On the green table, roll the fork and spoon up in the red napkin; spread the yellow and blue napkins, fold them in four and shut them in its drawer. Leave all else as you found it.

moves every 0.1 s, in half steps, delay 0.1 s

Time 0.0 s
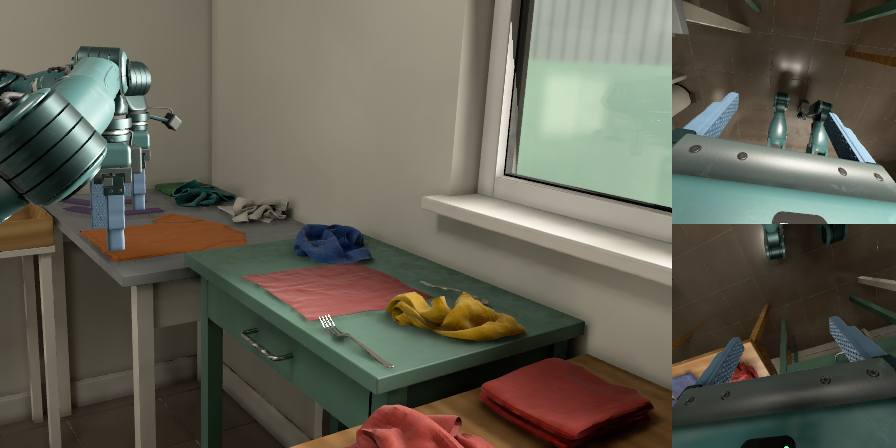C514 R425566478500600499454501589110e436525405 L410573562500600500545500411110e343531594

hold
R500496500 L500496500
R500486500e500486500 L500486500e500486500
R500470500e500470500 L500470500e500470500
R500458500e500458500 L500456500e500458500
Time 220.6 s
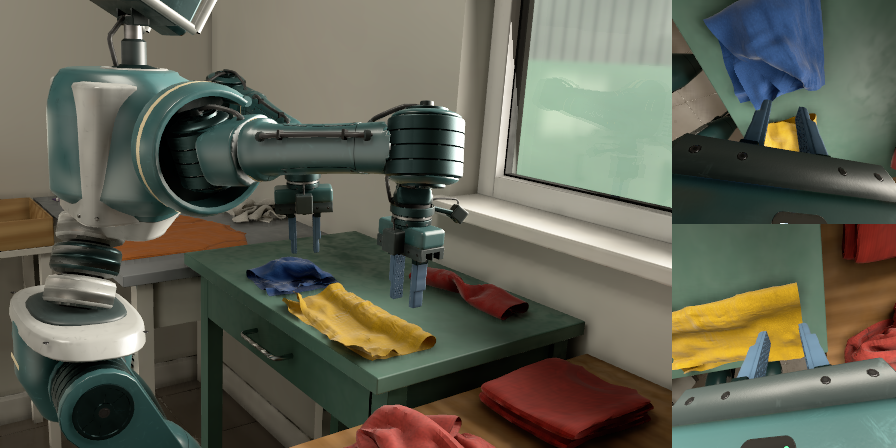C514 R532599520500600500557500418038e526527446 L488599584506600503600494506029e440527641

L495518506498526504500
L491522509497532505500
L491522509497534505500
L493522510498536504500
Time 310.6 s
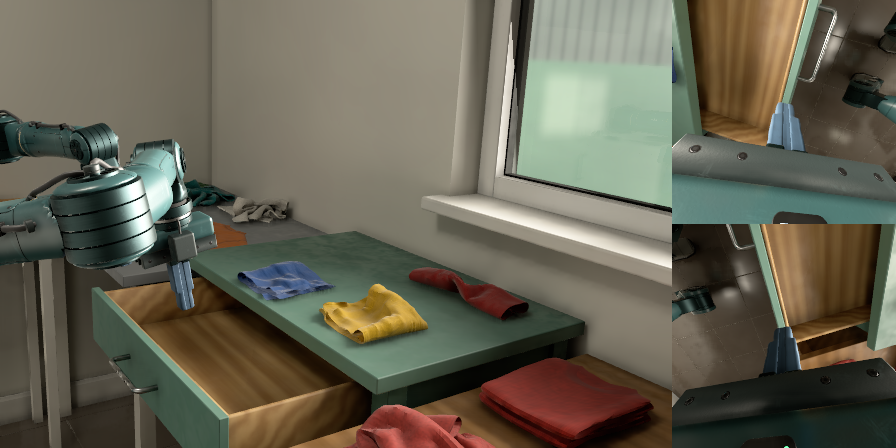C514 R448595495514598510582483555000e446543415 L410598548518598512419521445000e342550588

B534501500
L503504503499500502500 B546501500
B555501500
B561501500
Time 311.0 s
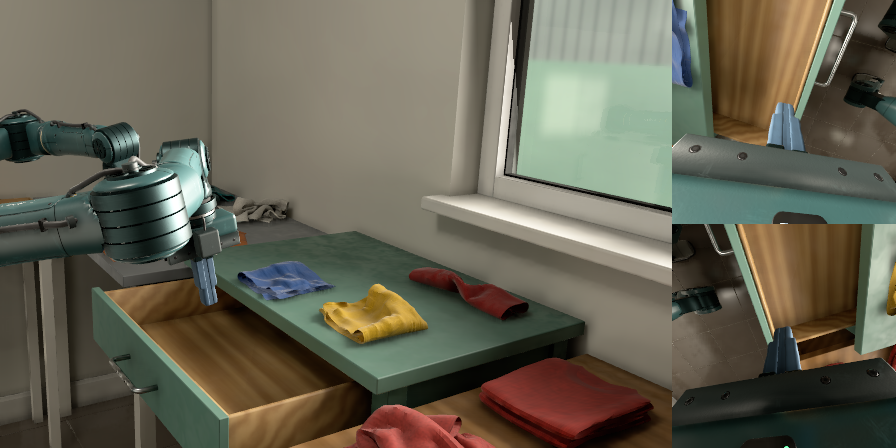C514 R460595503514598510582483555000e460543425 L422598557517598512419521445000e356550598

B565501499
B565501499
B561501500
B553501500
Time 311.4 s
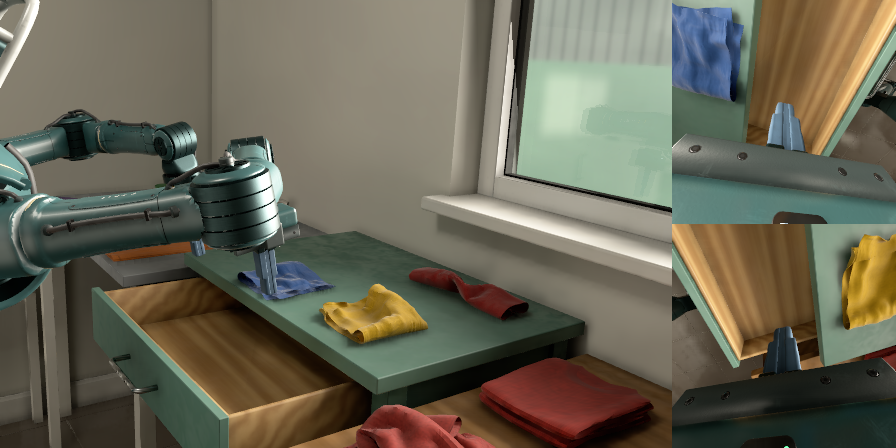C514 R482596518514599510582483555000e482543440 L445598572517598511419521445000e378550613

B543500500
B531500500
L499498497 B518500500
hold
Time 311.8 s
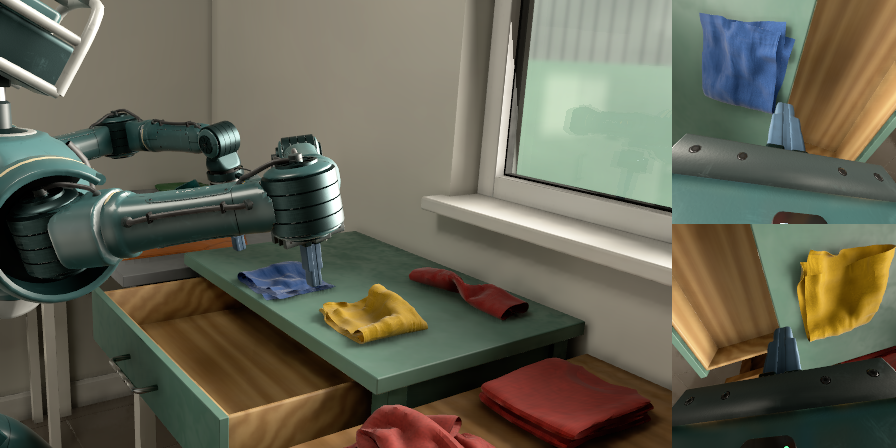C514 R496596528514599509582483555000e494543448 L459598581517598511419520445000e390550621

hold
hold
hold
hold
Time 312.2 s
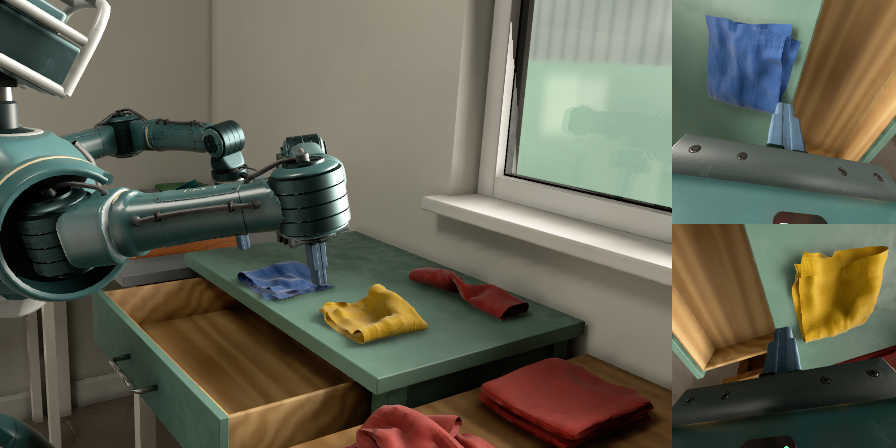C514 R496595528514599510582483555000e494543448 L459598581517598511419521445000e390550621

hold
R535500520 L530500516
R568502543 L561500535
R582504551 L575504543499500502500
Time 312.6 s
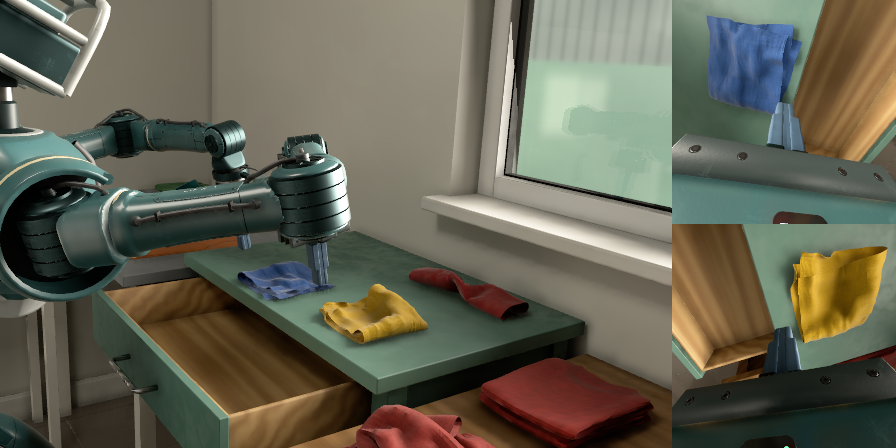C514 R498595529515598510582483555000e494543449 L461598582517598512419521445000e391550621

R577504549 L570504539
R571502546 L565502536500500500500
R569504545 L563502536500500500500
R565506541 L559504534
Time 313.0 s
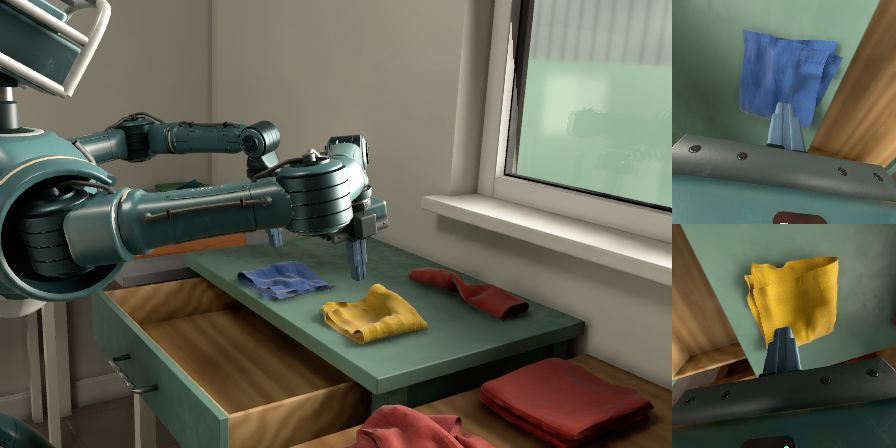C514 R516596541514599509582483555000e495546464 L477598592516598511419519445000e401552615

R560506537 L555506530500500500500e535498472
R553506533 L548506529
R547508531 L545506527500500500500
R544508529 L541508526
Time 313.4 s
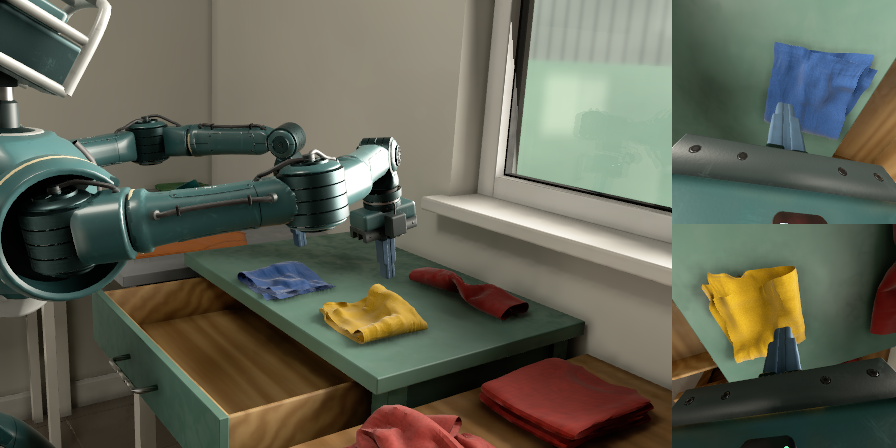C514 R527597548513599510582483555000e494547472 L487599597515598510419518445000e406551611

R540510527 L539508525500500500500
R536516523 L535514525500500500500
R532522521 L531520523
R527528517 L527528519
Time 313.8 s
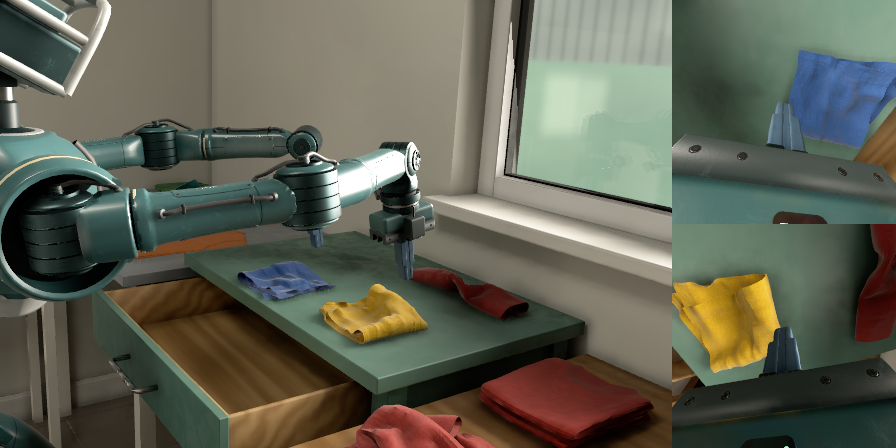C514 R536600554514599510582483555000e491550485 L496602603514598510418517445000e414554603

R520534514 L520532514
R510534507499500497500 L512532508
R504536502 L505532503
R500536500 L500534500
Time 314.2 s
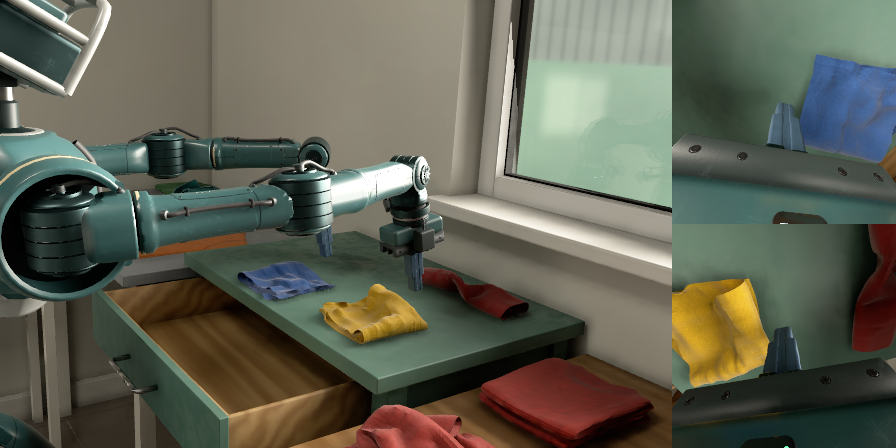C514 R540607557514599510582483555000e490554489 L500609605514598510418517445000e417557600

R500538500 L500534500
R500540500 L500536500
R500538500 L500534500
R500526500 L500522500
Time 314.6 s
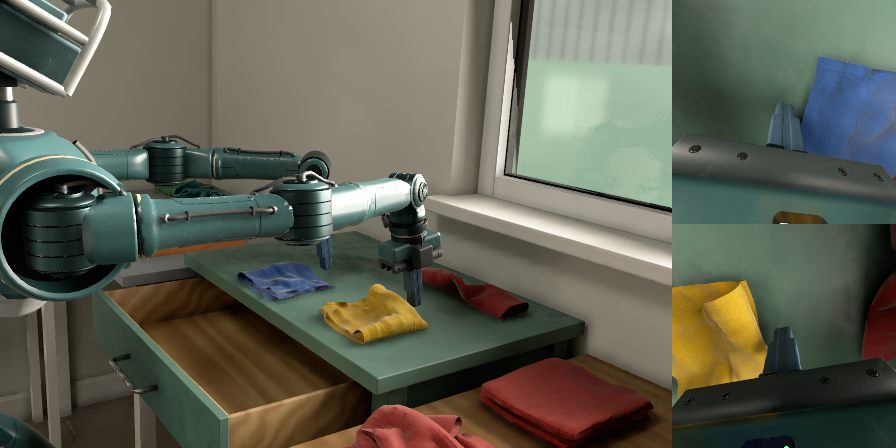C514 R540615556515598509582483555000e490558489 L500616605515598510418518445000e416561600

L500508500
hold
hold
R490500493 L493500497
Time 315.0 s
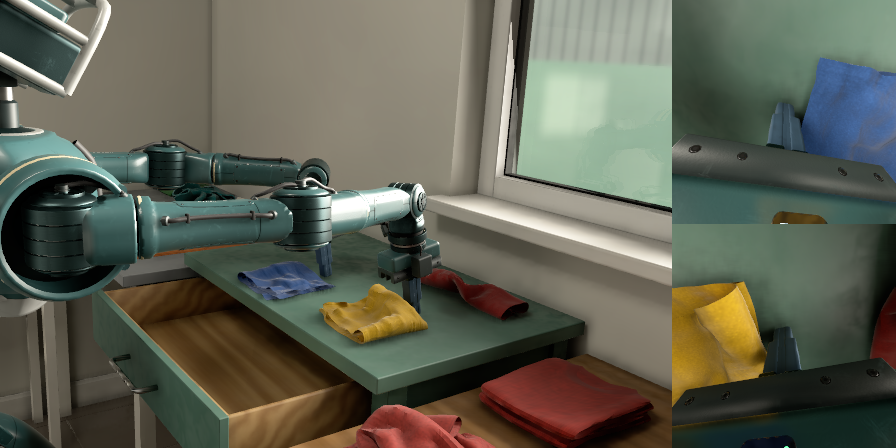C514 R540617557515598510582483555000e490559489 L500618605515598510419518445000e416562600

R482500487 L484500491e489490519
R477498483e513490462 L482500487e484490519
R476498485e511488466 L482500487e484496519
R476498485e511488467 L482500487
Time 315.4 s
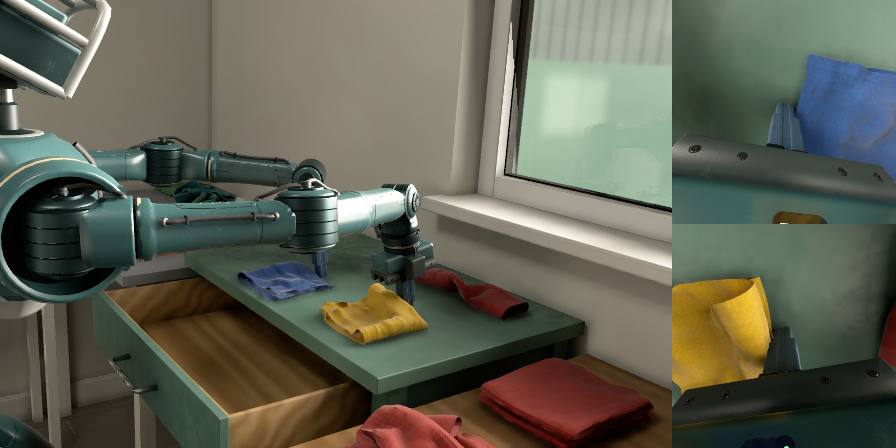C514 R536617554515598510582482555000e493557482 L497618603515598510418518445000e413561604

R476502485 L481502489
R476500485 L482500487
R476500485 L482502487
R476500485 L482500487
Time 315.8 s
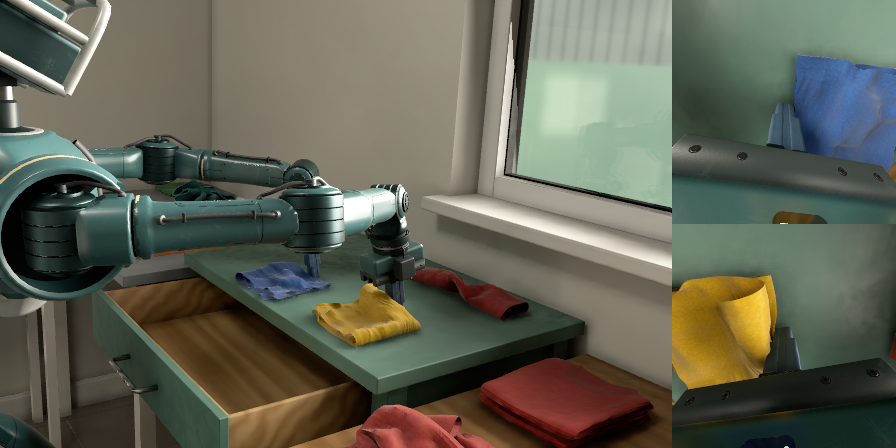C514 R531617550515598509582482555000e494556476 L493618600515598510419518445000e410560607

R478500485 L483500490
R484500491 L488500492
hold
L500500500
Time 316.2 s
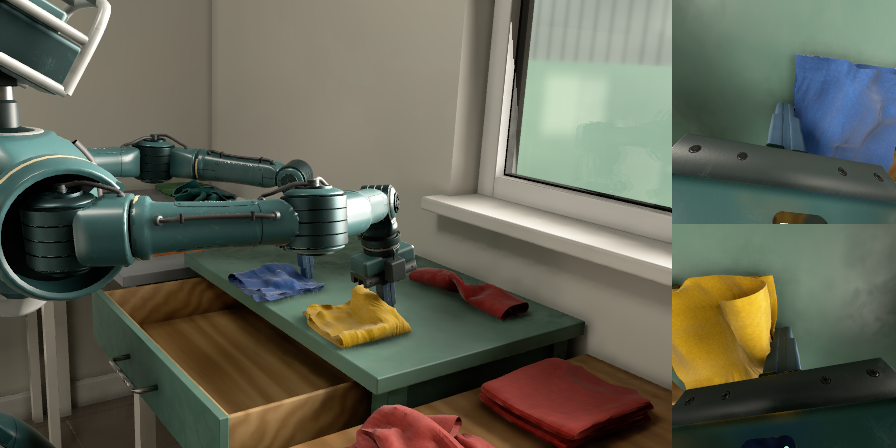C514 R527617548515598509582482555000e495555472 L490618599515598510419518445000e408560609

hold
R498500499
R494500495 L495500496
R485500489 L488500492
R482500487 L484500491
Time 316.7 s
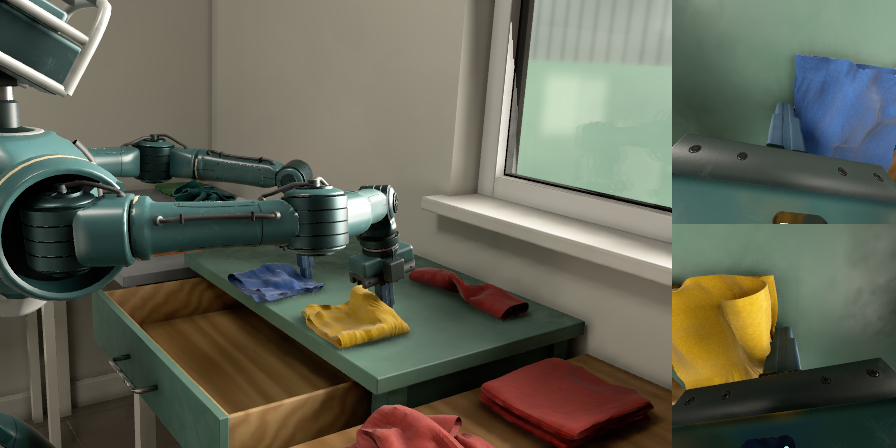C514 R526617547515598509582483555000e495555471 L489618598515598510419518445000e407560610

R480500486 L486500491
R479500488 L487500490
R480500486 L485500489
R480500486 L485500489
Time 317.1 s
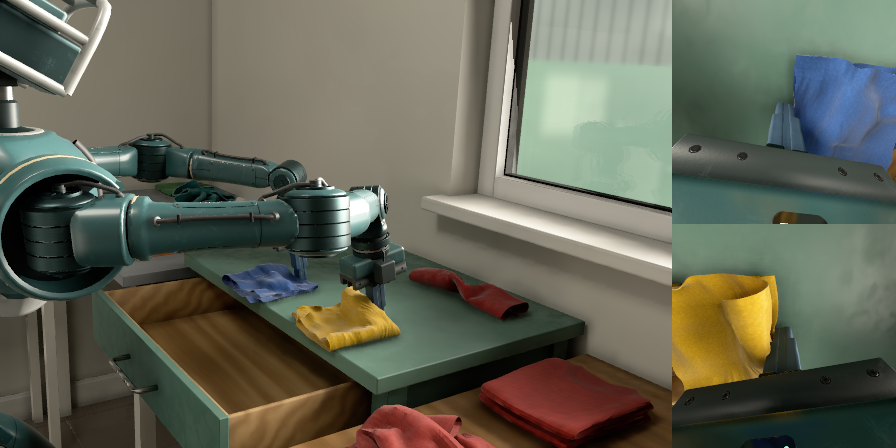C514 R522617544515598509582482555000e496555467 L486618596515598510419518445000e405560612

R480500486 L486500491
R482500487 L486500491
R484500488 L486500491
R488500492 L492500494
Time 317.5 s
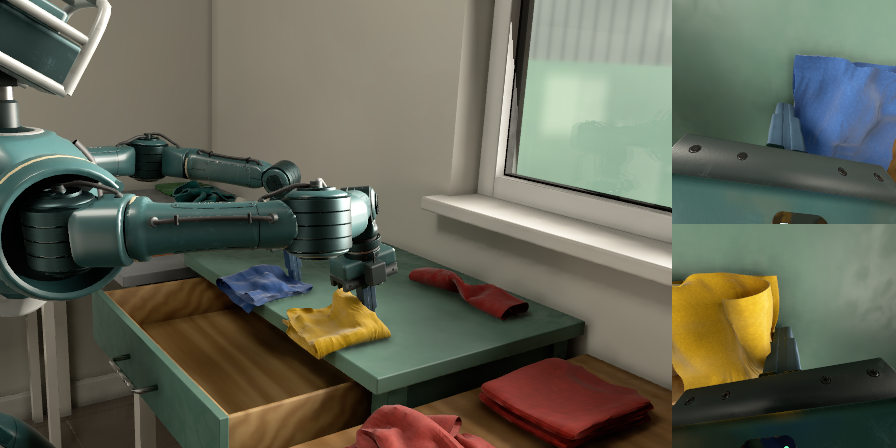C514 R518617542515598509582482555000e496554463 L483618594515598510419518445000e404560613

hold
hold
hold
R500500500
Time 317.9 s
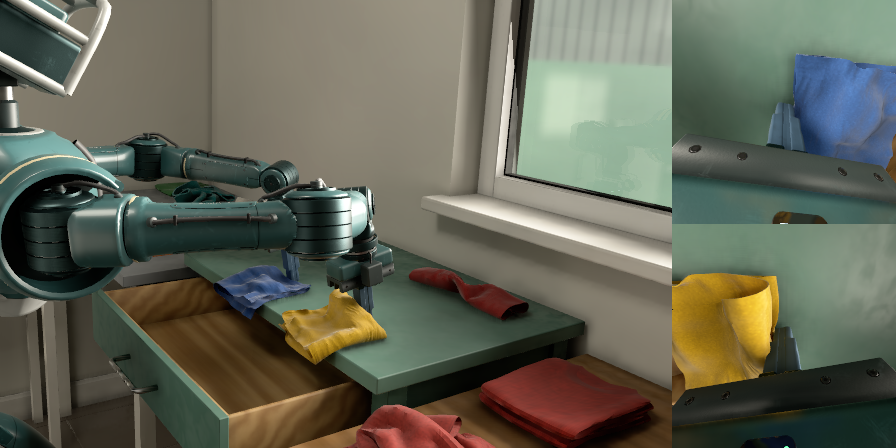C514 R517617541515598509582482555000e496554463 L483618594515598510419518445000e403560613

R504500502502500501500 L502500501
R508498506 L506498505
R514494509 L512494508
R513488510 L512490508
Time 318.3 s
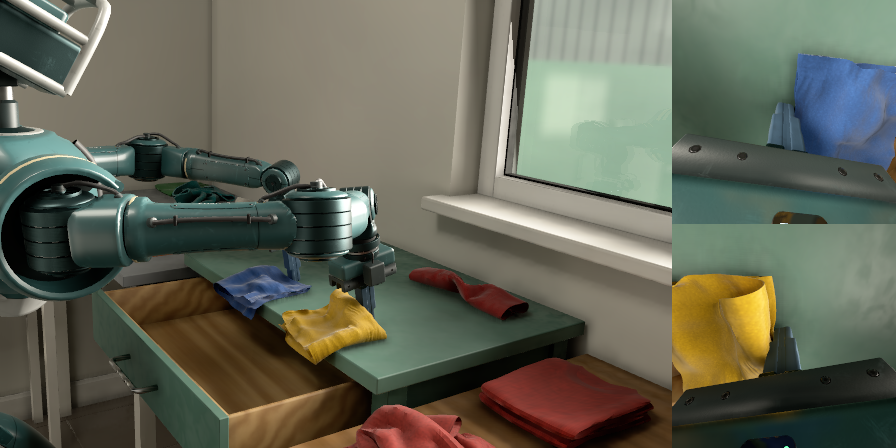C514 R519617542514598510582482555000e496554463 L484617595515598510419518445000e404560613

R514482509 L510482507
R512472508 L509474504
R508462506 L509464504
R506450505 L505452503
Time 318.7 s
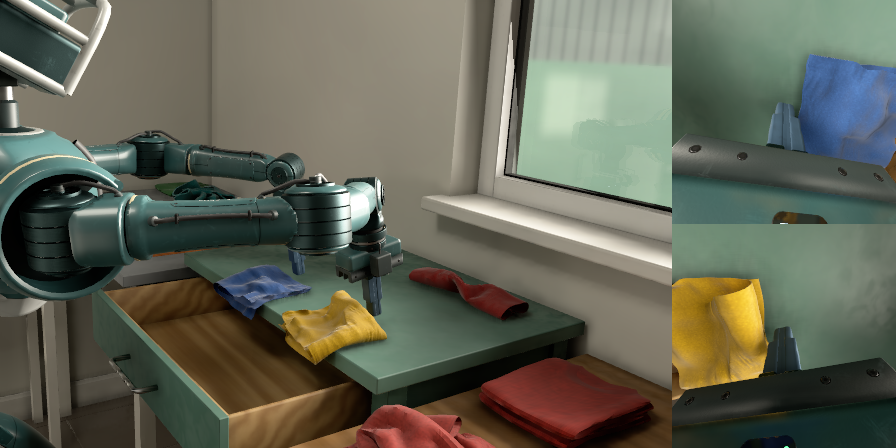C514 R521612544514598510582482555000e496553465 L486614596515598510419518445000e405559612

R505454503 L503456503
R504474502 L501474503
hold
hold
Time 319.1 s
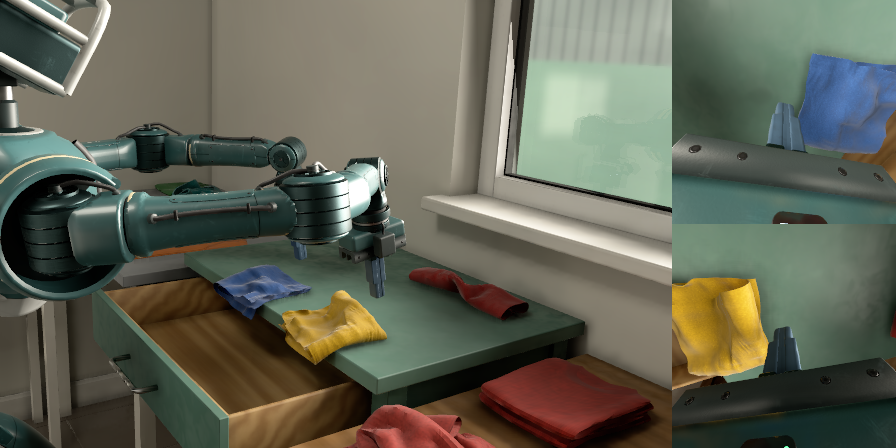C514 R522605544514598510582482555000e495550466 L486606597515598510419518445000e406555611

R500500500
B496500500
B484500500
B468500499
L497496497500500500500 B457500499
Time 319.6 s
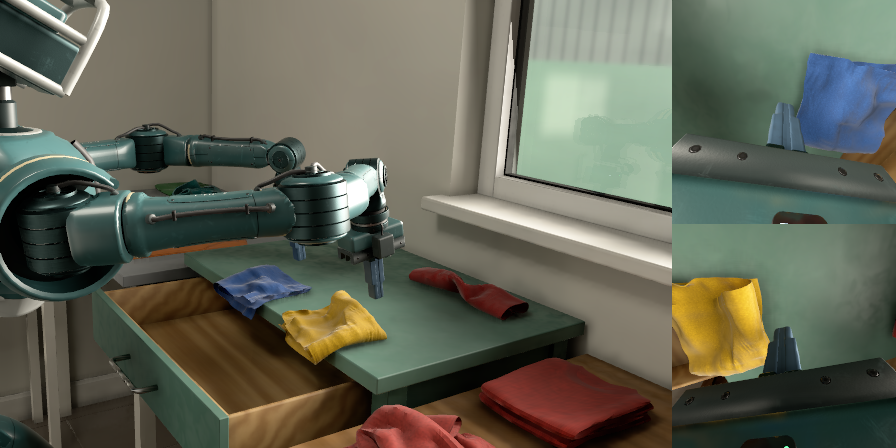C514 R519606542514599510582483555000e490550462 L484607595514598510418517445000e401555608

B455500499
B464500499
B480500500
hold
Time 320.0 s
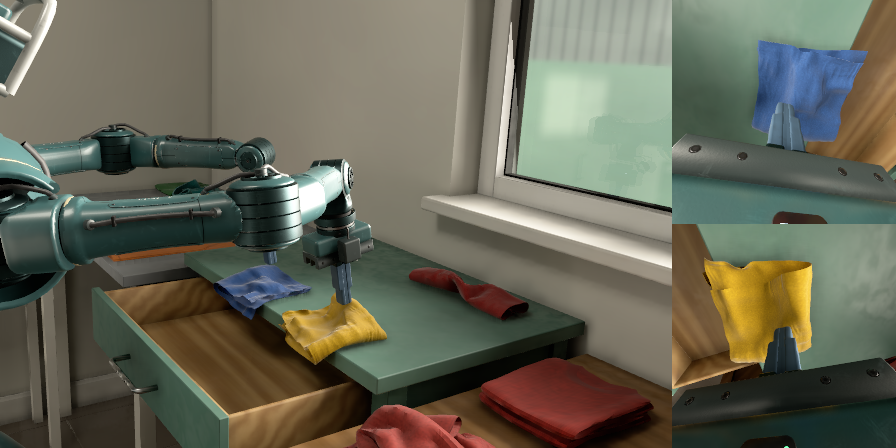C514 R505605532515598510582482555000e478550454 L469606584515598510418518445000e389555599

hold
hold
hold
hold
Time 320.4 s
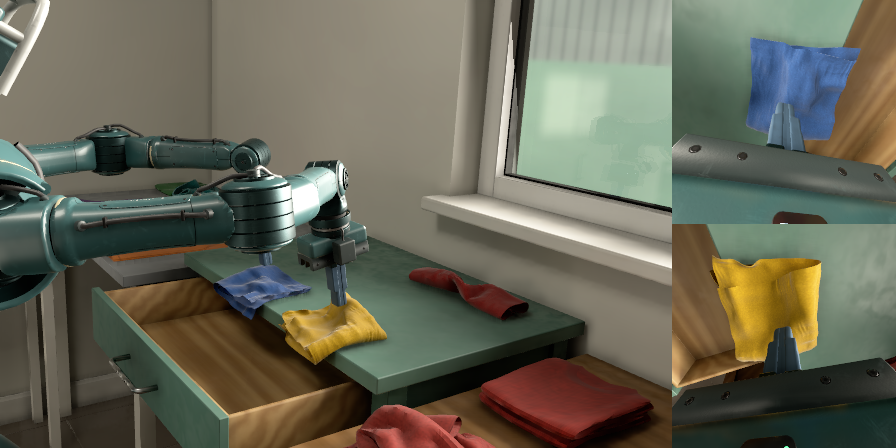C514 R505605532515598510582482555000e478550454 L470607585514598510418517445000e389555600

hold
R480486491507500490540 L484486488507500490540
R461472480513500482540 L466474473513500482540
R453470474515500476540 L456472466515500476540
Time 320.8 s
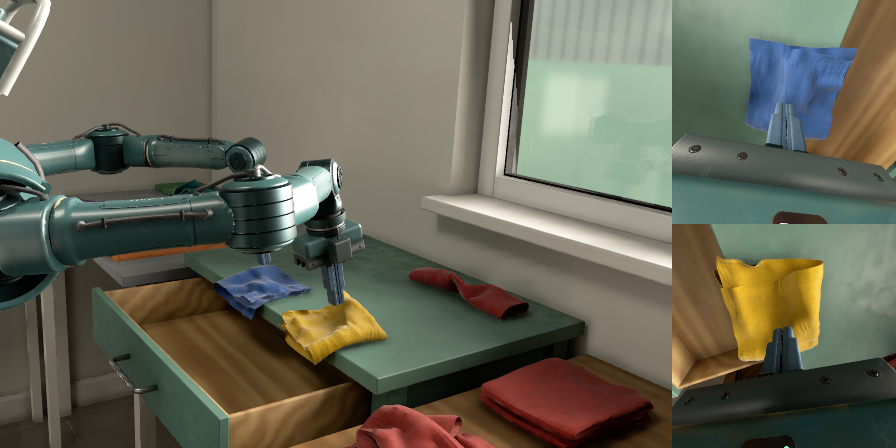C514 R501603530521597514580475554009e478548448 L466604582521597514420525446008e385554603

R456480475515500476536 L458482467515500476537
R455490477515498476500 L461492471517500477500
R456496475515498476540 L461496471517500477540
R456508471516500474540 L459506470519500473540
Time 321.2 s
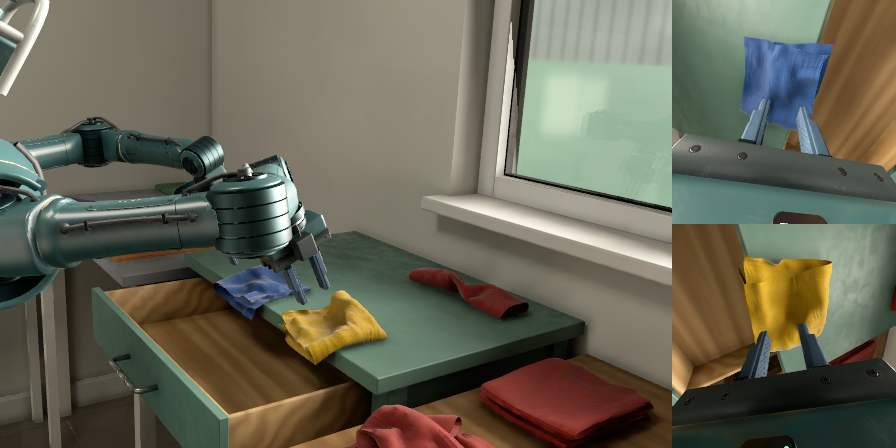C514 R492600525538589525574455550045e477547436 L457601576538589525426545450044e377553608

R456520471520500472500 L459516470520500472500
R459532474521500470500 L462530473522500471500
R469540481521500470500 L471536478521500470500
R483544490515500476500 L484540488515500476500e505524498
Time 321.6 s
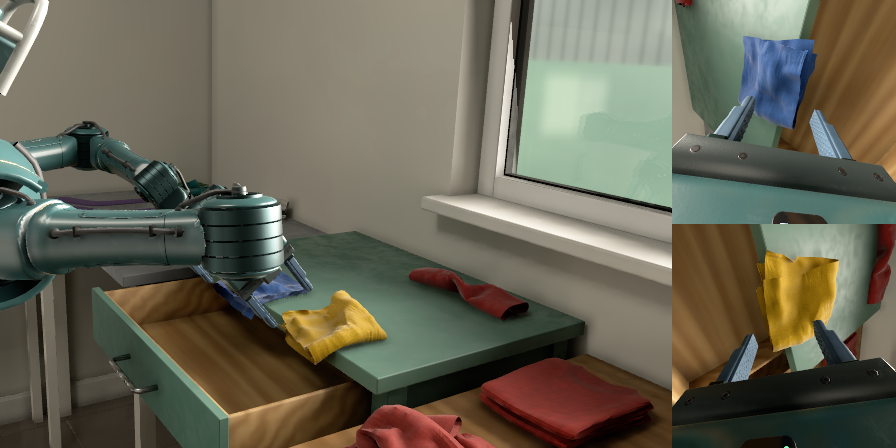C514 R484606520556574537562433542076e477553429 L450606570556574538439567459075e374557610

R493542497510500483500 L495538496511500485500
R500542500508500488500 L500540500510500489500
R500542500507500490500 L500540500507500490500
R500526500505500494500 L500526500505500494500
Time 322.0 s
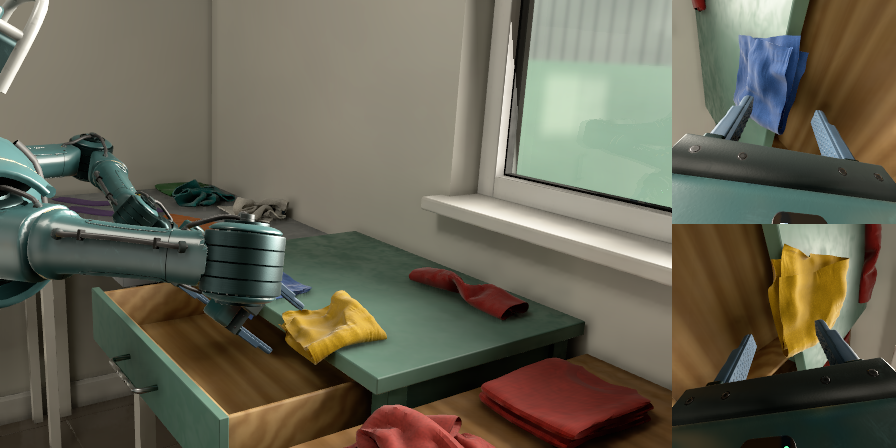C514 R483615519563566542555425537076e477559429 L449614569563565542446576463075e376562609

hold
hold
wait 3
L501500503
hold
